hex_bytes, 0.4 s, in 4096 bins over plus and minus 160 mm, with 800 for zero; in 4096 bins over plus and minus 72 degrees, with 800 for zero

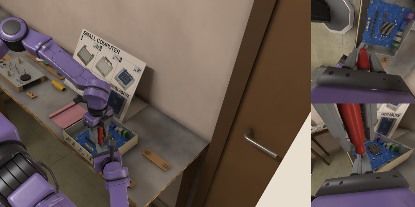R -140 885 742, -40 31 86, 91 0 42, 4. L -140 819 741, -1 100 0, 65 1 76, 38. Base. Camera 974, 5 66 75, 100 -8 0

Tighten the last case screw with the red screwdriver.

800800800800800800EF77FB8037FE80780379BDED800800800
